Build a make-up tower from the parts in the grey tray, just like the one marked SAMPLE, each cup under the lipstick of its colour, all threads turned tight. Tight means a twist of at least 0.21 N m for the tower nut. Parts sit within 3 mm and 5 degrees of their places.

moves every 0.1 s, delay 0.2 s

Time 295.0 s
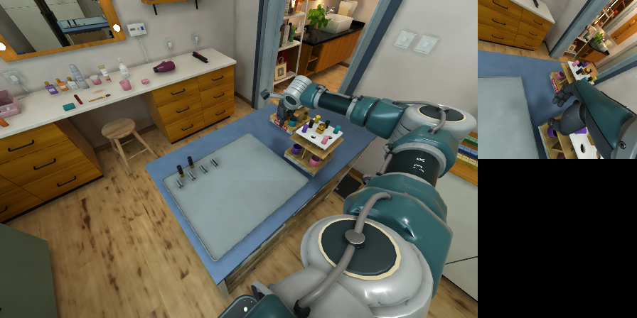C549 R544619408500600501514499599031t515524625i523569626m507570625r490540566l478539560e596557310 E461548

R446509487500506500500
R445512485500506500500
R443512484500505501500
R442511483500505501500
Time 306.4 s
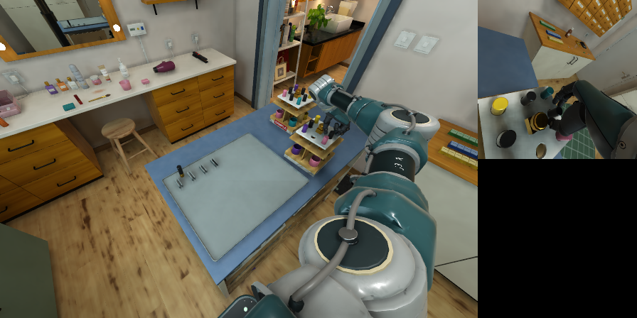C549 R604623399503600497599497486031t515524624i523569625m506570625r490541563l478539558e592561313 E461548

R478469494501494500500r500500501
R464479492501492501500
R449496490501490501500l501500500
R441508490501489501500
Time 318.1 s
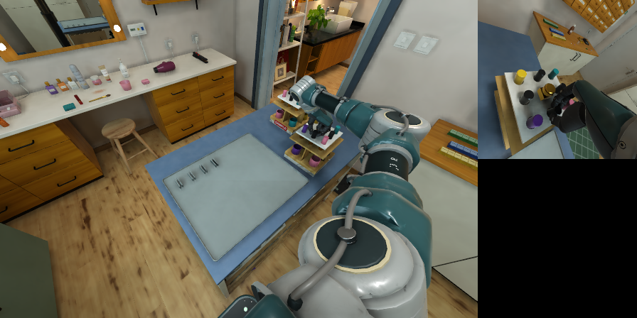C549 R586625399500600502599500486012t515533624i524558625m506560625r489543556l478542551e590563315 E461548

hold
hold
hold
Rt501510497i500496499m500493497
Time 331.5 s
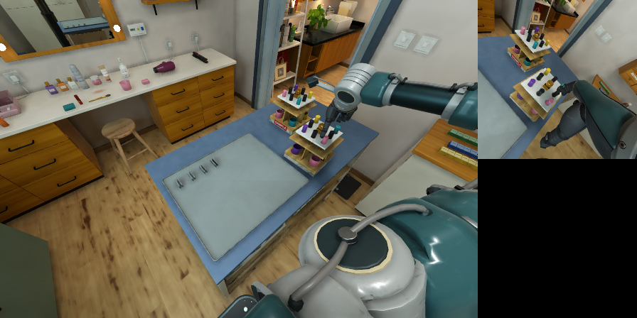C549 R582598378497600500555502584096t515488623i524605625m507607626r490540566l479539560e615532277 E461548

hold
hold
hold
hold
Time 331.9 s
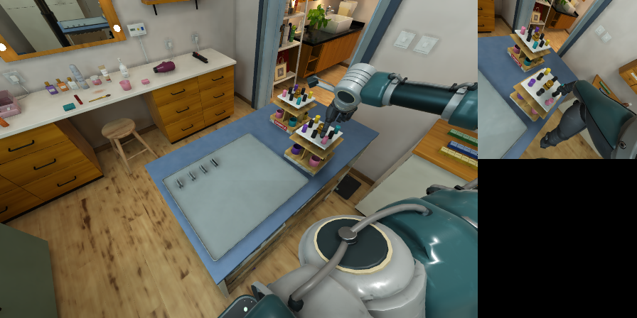C549 R582598378497600500555502584096t515488623i524605625m507607626r490540566l479539560e615532277 E461548

hold
hold
hold
hold
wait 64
done
